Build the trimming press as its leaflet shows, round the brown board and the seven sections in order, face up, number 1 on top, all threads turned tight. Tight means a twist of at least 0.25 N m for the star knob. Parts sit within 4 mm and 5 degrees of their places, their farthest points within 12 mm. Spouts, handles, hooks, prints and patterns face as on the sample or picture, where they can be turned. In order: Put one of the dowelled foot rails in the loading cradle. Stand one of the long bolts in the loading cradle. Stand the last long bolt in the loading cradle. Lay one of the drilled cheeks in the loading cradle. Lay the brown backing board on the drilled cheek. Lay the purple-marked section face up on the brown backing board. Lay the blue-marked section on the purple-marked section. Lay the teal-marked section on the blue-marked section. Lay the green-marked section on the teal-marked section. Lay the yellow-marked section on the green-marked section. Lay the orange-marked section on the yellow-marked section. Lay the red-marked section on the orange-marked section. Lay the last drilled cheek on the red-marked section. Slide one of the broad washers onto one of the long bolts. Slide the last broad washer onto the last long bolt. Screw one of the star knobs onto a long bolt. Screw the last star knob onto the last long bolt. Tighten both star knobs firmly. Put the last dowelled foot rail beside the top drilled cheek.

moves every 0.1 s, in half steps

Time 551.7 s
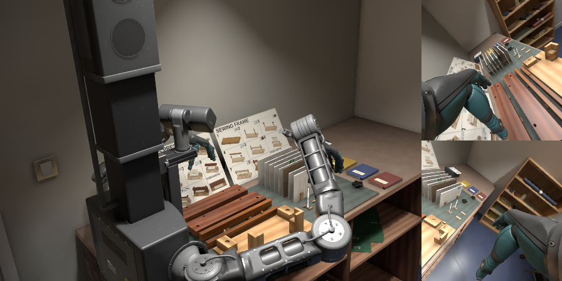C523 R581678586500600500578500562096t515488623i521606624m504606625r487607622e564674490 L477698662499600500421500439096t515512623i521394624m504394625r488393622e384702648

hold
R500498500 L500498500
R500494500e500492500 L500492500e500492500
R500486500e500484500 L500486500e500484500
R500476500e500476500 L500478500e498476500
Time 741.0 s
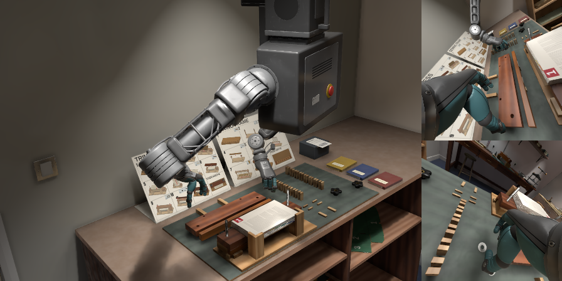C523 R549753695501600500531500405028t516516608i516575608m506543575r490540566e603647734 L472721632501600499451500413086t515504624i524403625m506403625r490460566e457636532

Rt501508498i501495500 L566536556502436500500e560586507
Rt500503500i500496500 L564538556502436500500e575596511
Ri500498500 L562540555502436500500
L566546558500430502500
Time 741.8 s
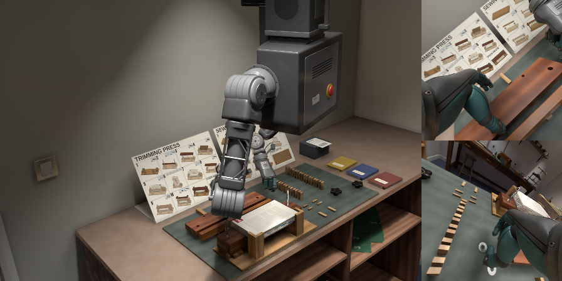C523 R550753696501600500531500405014t517526606i517567608m506543574r490540566e603647734 L499739656501600501549500413086t515504624i524403625m506403625r490460566e501674543

Ri500501500m500501501 L522530519498458502500i499500500
L507516505500476502500
L504508500
hold
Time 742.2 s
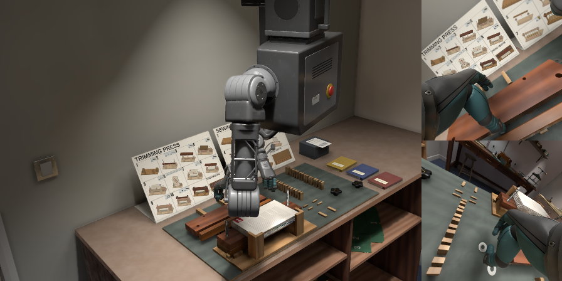C523 R550753695501600500531500405014t517527607i517568608m506544575r491540566e603647734 L501742658501600501561500421086t515504624i523403625m506403625r490460566e513677548

hold
hold
hold
R500522500
R498542498
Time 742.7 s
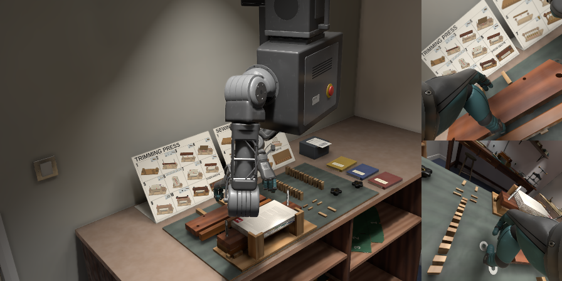C523 R550756696500600500531500405014t517527607i517568608m506544575r491540566e603647734 L501742658501600501561500421086t515504624i523403625m506403625r490460566e513677548

R498548496 L500500500
R500540498
R502534502
R500530500
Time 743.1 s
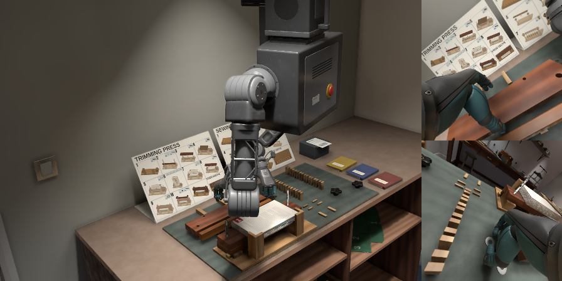C523 R550764695501600500531499405014t517527607i517568608m506544575r491540566e600652730 L501742658501600501561500421086t515504624i523403625m506403625r490460566e513677548

R498520500
R500508500
hold
hold
Rt500504500i500496501
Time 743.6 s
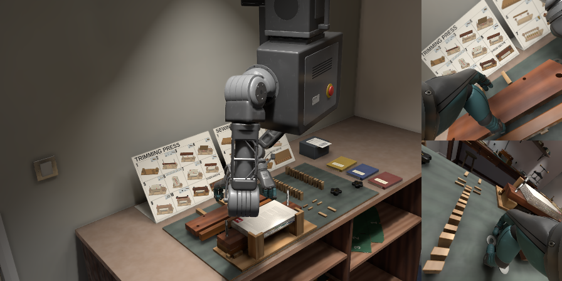C523 R549765695500600500531500405014t518527606i517567607m506544575r491540566e599653729 L501742658501600501561500421086t515504624i523403625m506403625r490460566e513677548

hold
Rt500504500i500496501
Ri500496501
Rt500498500i500499500
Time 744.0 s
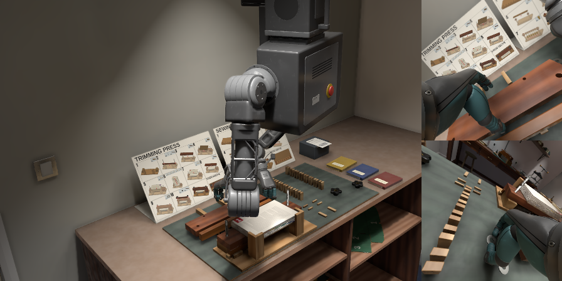C523 R549765695501600499531499405009t518530607i518564608m506544575r491540566e599653729 L501742658501600501561500421086t515504624i523403625m506403625r490460566e513677548

Rt500501499i500497499m500500498r499500498
R500500502m500500497r499500497
R500490502t500503499i500497499m500500497
R500478502t500504499i500496499m500500497r500500497
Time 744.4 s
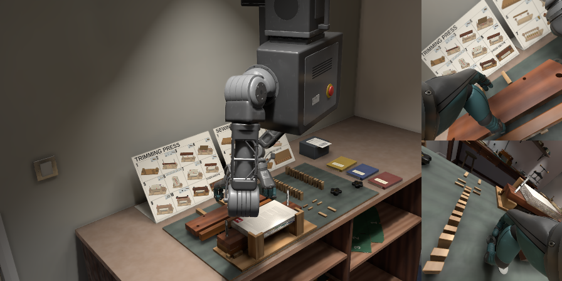C523 R549764695501600500531500405009t518530606i518564607m506544571r490540563e599653729 L501742658501600501561500421086t515504624i523403625m506403625r490460566e513677548

R500470500m500500497r500500497
R506452503500508500500m500500497e524468523
R515424506500520500500m500500497r500501497e548448534
R537400514500536500500m500500497e582422538
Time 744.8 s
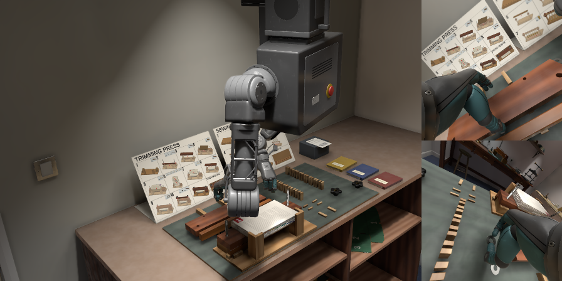C523 R551752696500600500522500403009t517530607i518564608m506544567r490541559e605647734 L501742658501600501561500421086t515504624i523403625m506403625r490460566e513677548

R560388521498550500500
R573386527498558500500i501496499m500501497r500501498
R573384528500560500500
R560402523500554500500
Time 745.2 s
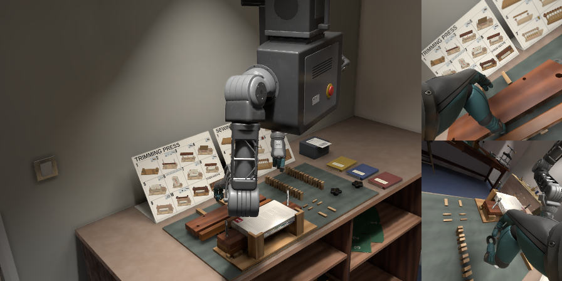C523 R563731701500600500488500401009t517530607i518563608m506545564r490542557e627624739 L501742658501600501561500421086t515504624i523403625m506403625r490460566e513677548

R541434515498542500500
R521466508498528500500
R510486503500514500500
hold
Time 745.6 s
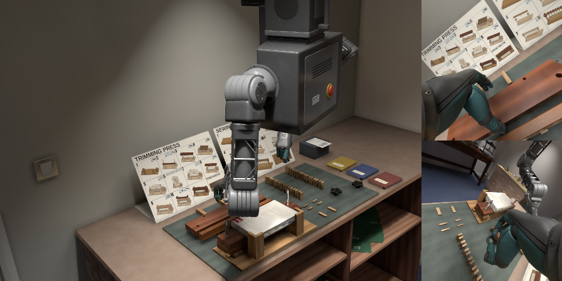C523 R569722703501600500466500406009t517530607i518563608m506545564r490542557e635610738 L501742658501600501561500421086t515504624i523403625m506403625r490460566e513677548

hold
hold
L500516502
L500532504498498500500
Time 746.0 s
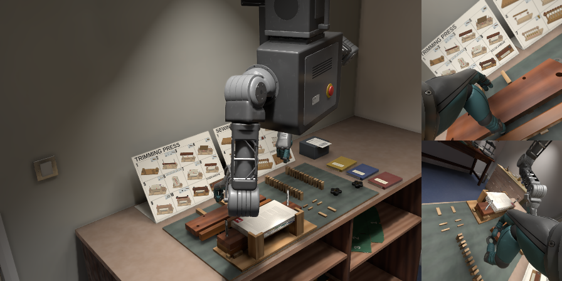C523 R569722703500600500466500406009t517530607i518563608m506545564r490542557e636610738 L501745658500600501561500421086t515504624i523403625m506403625r490460566e513677548

L498534504
L500526504
L498522500
L500520500
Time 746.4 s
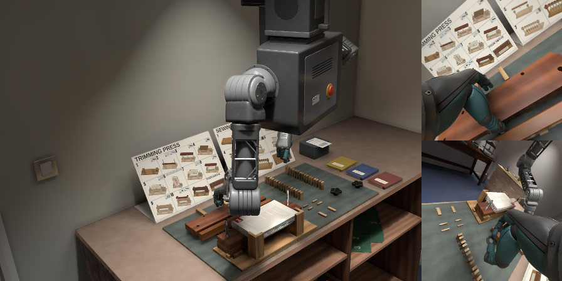C523 R569722703501600500467500406009t517530607i518563608m506545564r490542557e635610738 L500750658501600500562500421086t515504624i523403625m506403625r490460566e514678551

L500518500
L500516502e493502505
hold
hold
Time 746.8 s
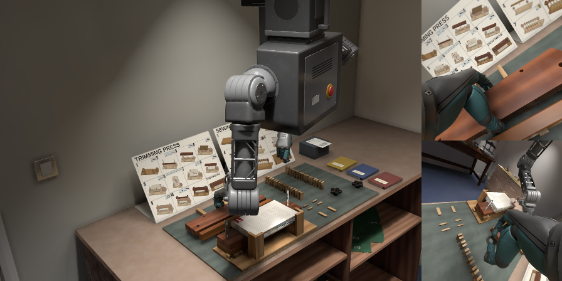C523 R569722703500600500467500406009t517530607i518563608m506545564r490542557e636610738 L500753659501600500562500421086t515504624i523403625m506403625r490460566e513678552

hold
L500500500
Lt501491500i498507500m498507500
Lt502486501i498511501m498515500
Lt503483500i498511500m498513500
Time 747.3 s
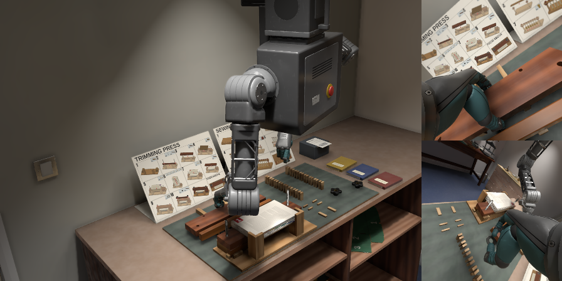C523 R569722703501600500467500406009t517530607i518563608m506545564r490542557e636610738 L501753658501600500562500421073t516499624i522410626m505411625r490460566e513678552

Lt504476498i499508500m499508500
Lt504471497i499510499m499512499
Lt504467496i499514499m500515498
Lt503463494i500516499
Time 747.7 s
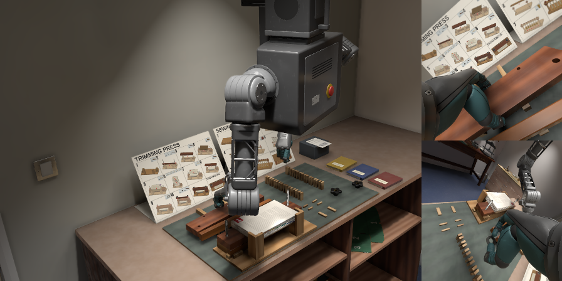C523 R569722703500600500467500406009t517530607i518563608m506545564r490542557e636610738 L500753659500600500562500421070t519495624i520409625m503410626r490460566e513678552

Lt502459493i500516500
Lt501459492
Lt500459492
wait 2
L500480500500504500500
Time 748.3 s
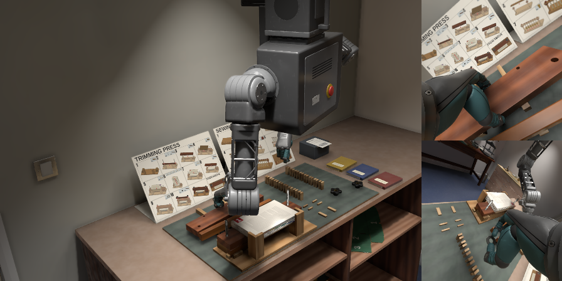C523 R569722703501600500467500406009t517530607i518563608m506545564r490542557e636610738 L500753659501600500562500421070t520493624i521408625m503409626r490460566e513678552

L500456500500512500500
L498426504502528500500
L498406504502544500500
L498404502500558500500
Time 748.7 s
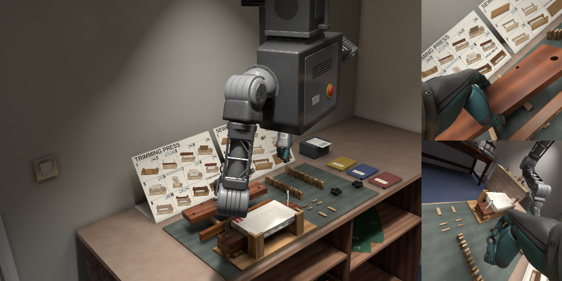C523 R569722703500600500467500406009t517530607i518563608m506545564r490542557e636610738 L501738659500600500542500409070t520493624i520408625m503409626r490460566e505676547

L502416500500564500500e391464486
Rt501504499i500496498 L504430498500566500500e390458495
L509438495500566500500
L511446493500566498500
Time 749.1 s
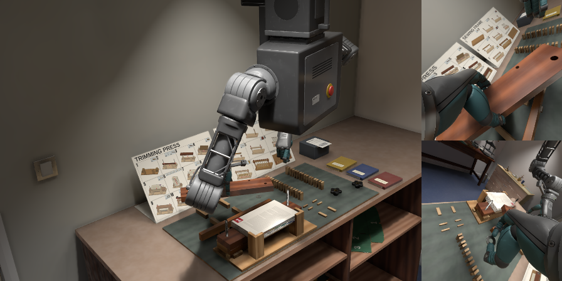C523 R569722703500600500467500406009t518530607i518563608m506545564r490542557e635610738 L502726658500600500503500400070t520493624i520408625m503409626r490460566e484668545

L513452491500568498500
L514458487500568498500
L516462484498566500500
L518468482498566500500
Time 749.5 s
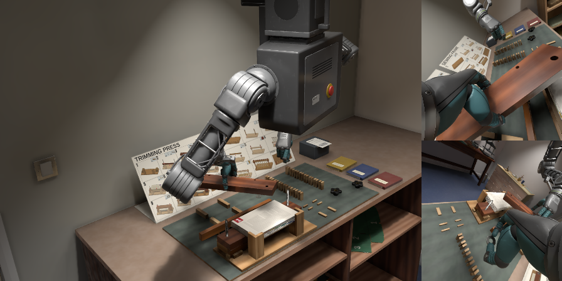C523 R569722703500600500467500406009t518530607i518563608m506545564r490542557e635610738 L505717654500600500452499412070t520493624i520408625m503409626r490460566e469659548

L522472480500568498500
L525476477500568498500
L525480473500566500500
L529482471500566500500
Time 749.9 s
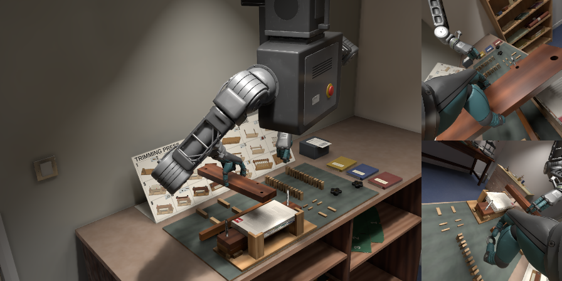C523 R569722703500600500467500406009t518530607i518563608m506545564r490542557e635610738 L511713649499600500417500444070t520493624i520408625m503409626r490460566e461653554

L532486469498566500500
L532488467498568500500
L534492466498568500500
L537494462500566498500
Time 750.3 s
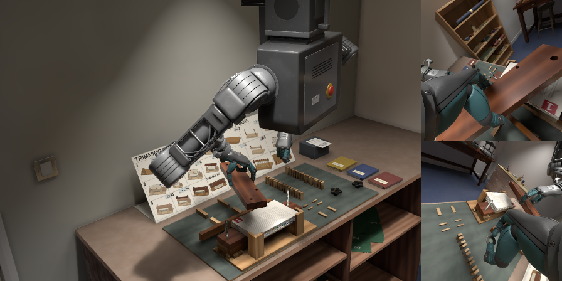C523 R569722703500600500467500406009t518530607i518563608m506545564r490542557e635610738 L517711642500600500401500488070t520493624i520408625m503409626r490460566e458652561

L539496460500566498500
L537500458500566500500
L539504458498566500500
L539508456498566500500
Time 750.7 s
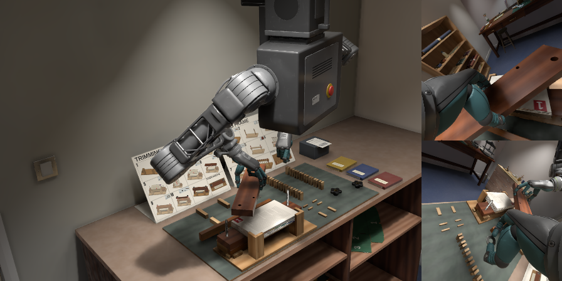C523 R569722703501600500467500406009t518530607i518563608m506545564r490542557e635610738 L524712634500600501404500529070t520493624i520408625m503409626r490460566e458653568

L539510456500566500500
L537516458500566500500
L535522462500564500500
L523524472500554500500
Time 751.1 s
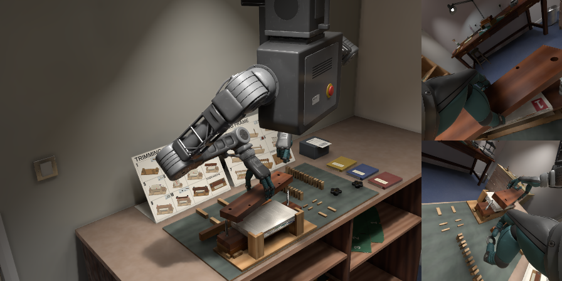C523 R569722703501600500467500406009t518530607i518563608m506545564r490542557e635610738 L532716626501600501428500569070t520493624i520408625m503409626r490460566e461655578

L514522481500542500500
L505514493498524502500
L504504498498510500500
L500498500
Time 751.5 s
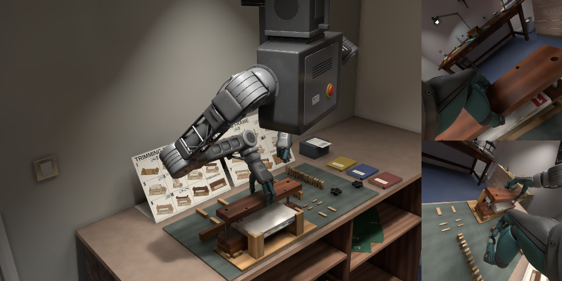C523 R569722703501600500467500406009t518530607i518563608m506545564r490542557e635610738 L534719624501600500443500582070t519493624i520408625m503408626r490460566e463656583

hold
hold
hold
L498506500502500498500
L496514502504502498500
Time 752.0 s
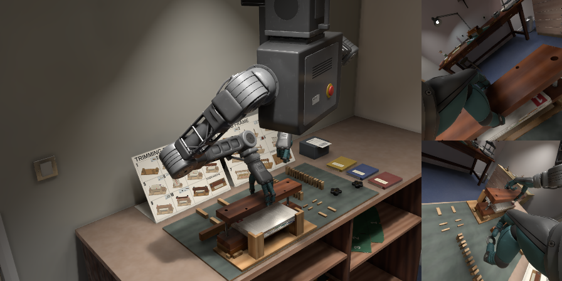C523 R569722703500600500467500406009t518530607i518563608m506545564r490542557e635610738 L533720623502600501443500582070t519493624i520408625m503408626r490460566e463656582

L498514502502502498500
L500506502
L500504500
L500506500
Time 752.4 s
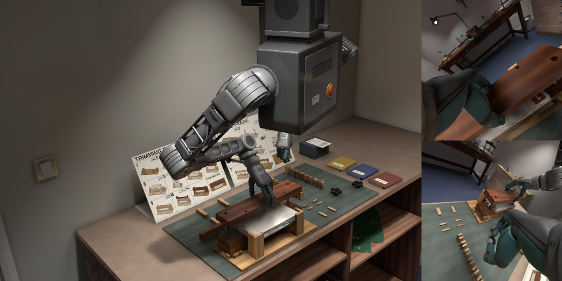C523 R569722703501600500467500406009t518530607i518563608m506545564r490542557e635610738 L533722624502600502444500583070t519493624i520408625m503408626r490460566e463657582

L500512500
L500512500
L500508500
hold
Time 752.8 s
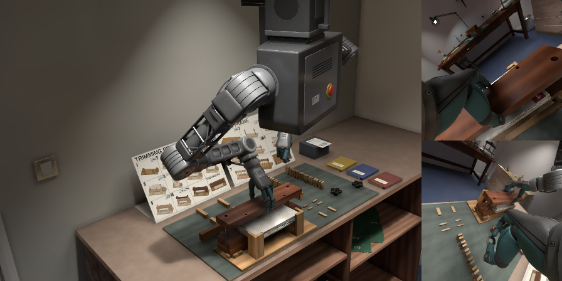C523 R569722703500600500467500406009t518530607i518563608m506545564r490542557e635610738 L533725624502600502444500583070t519493624i520408625m503408626r490460566e464657582

hold
hold
L500518500
L500536502
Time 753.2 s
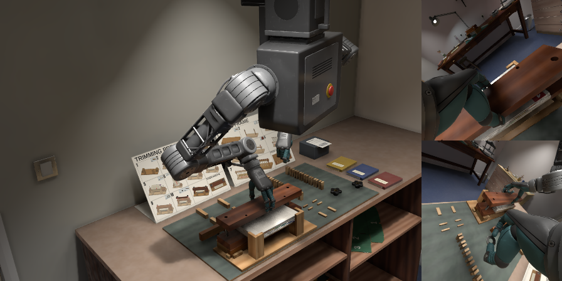C523 R569722703500600500467500406009t518530607i518563608m506545564r490542557e635610738 L533728624502600502444500583070t519493624i520408625m503408626r490460566e464658582

L500538500
L500522500
L500510500
hold
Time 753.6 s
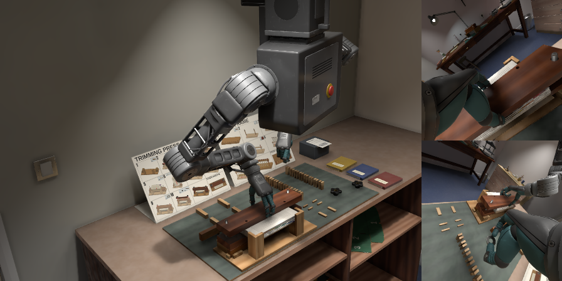C523 R569722703501600500467500406009t518530607i518563608m506545564r490542557e635610738 L533732624502600502444500583070t519493624i520408625m503408626r490460566e466659582

hold
hold
L500502500t497498500i500509500m500509499
Lt501500500i500501500m500501500
Lt500501500i500497500m500497500
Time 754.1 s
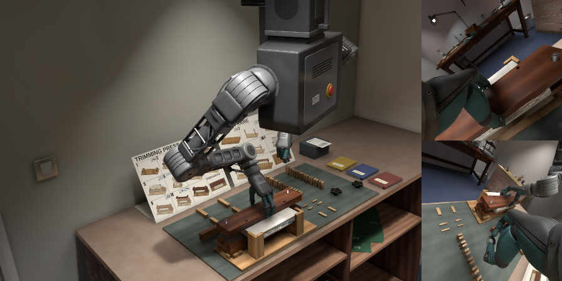C523 R569722703500600500467500406009t518530607i518563608m506545564r490542557e635610738 L534732624502600501444500583073t519497624i520408625m503409626r490460566e466659582

Lt500501500i500494500m500494500
Lt499512499i500490500m501489500
Lt497511500i502494501m502491500
Lt497506500i502500500m502498499
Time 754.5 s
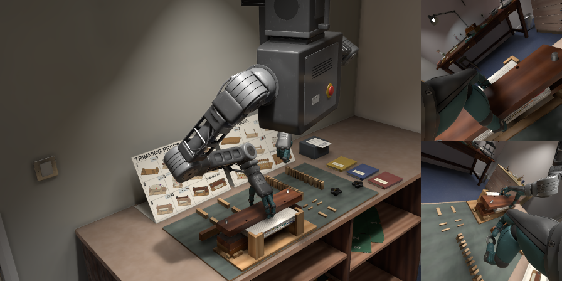C523 R569722703500600500467500406009t518530607i518563608m506545564r490542557e635610738 L533733624502600502444500583093t518506624i521398625m504398626r490460566e466659582

R500498498 L500496500t497499500i502505500m502504499
R498490482500494500500 L500478500500498500500
R495484457500488500500t500504497 L496458500500494500500t499498500i501501500
R487484416498482500500 L476454497500482500500
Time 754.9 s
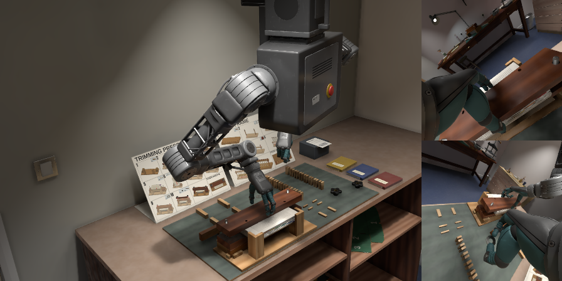C523 R569720699500600500470500405009t518530607i518563608m506545564r490542557e635610738 L533728624502600502442500582087t516505624i523403625m506402625r490460566e465658582

R483492381498480500500 L450462494500468500500
R480502361498478500500 L413468490498454500500
R478510357500480500500 L387468489498446500500
R478518361500486500500e449600488 L366470489500442500500
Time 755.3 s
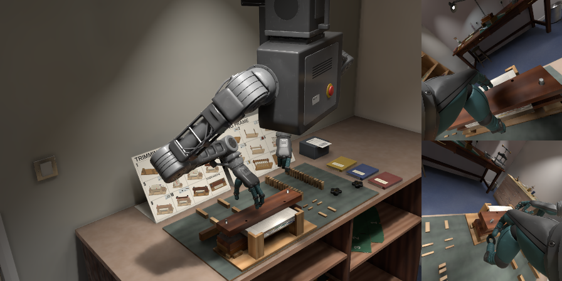C523 R566720677501600500483500401009t518530606i518564608m506545564r490542557e630624737 L521722623502600501425500566087t515504624i523403625m506402625r490460566e457651567

R481524369500492500500 L364472489500444500500
R487528402 L362476488500446500500
R493526437t499503499 L362480488498446500500e482442426
R497518472 L362484488498444500500
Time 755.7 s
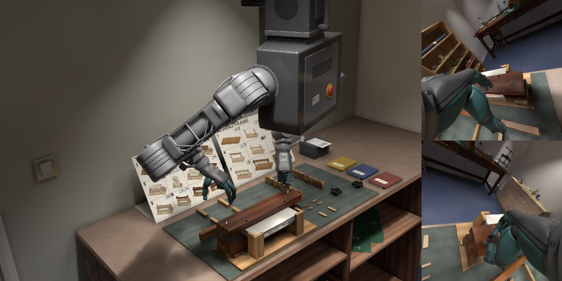C523 R563725652501600500488500401009t518530606i518564608m506545564r490542557e622641733 L490716620501600501404501527086t515504624i523403626m506402625r490460566e451639548

R497508490 L362484490500444500500
L370490489500444500500
L380496490498444502500
L412506492498452500500
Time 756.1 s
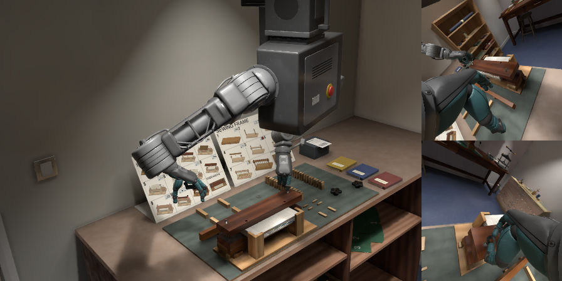C523 R562727651501600500488500401009t517530607i518564608m506545564r490542557e621642732 L466714618501600501400501492086t515504624i523403626m506402625r490460566e451632538

L446512494500464500500
L476510497500480500500
L490504501500492502500
hold
